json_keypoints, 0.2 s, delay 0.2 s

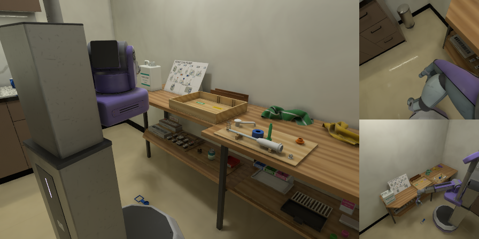R 403 493 873, -79 16 -59, 58 52 -63, 37, tips 15 9 122, 15 86 123, 6 37 87, -9 32 79, -18 32 70. Base. Camera -450 -715 1254, 73 57 -37, 60 -80 -2
{"arm": {"points": [497.4, 474.1, 944.0, 386.3, 478.4, 890.8, 419.0, 507.8, 855.0], "thumb": [15.0, 9.4, 122.0], "index": [15.2, 85.9, 122.7], "middle": [5.9, 36.6, 86.6], "ring": [-8.9, 31.5, 78.5], "little": [-18.5, 32.1, 70.1]}, "base": [0.0, 0.0, 0.000]}

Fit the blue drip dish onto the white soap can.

{"arm": {"points": [480.9, 432.4, 883.5, 369.2, 478.1, 858.2, 396.3, 481.5, 808.4], "thumb": [15.0, 10.0, 122.0], "index": [15.2, 86.2, 122.3], "middle": [5.9, 36.5, 86.6], "ring": [-9.2, 31.5, 78.1], "little": [-18.2, 32.3, 70.6]}}
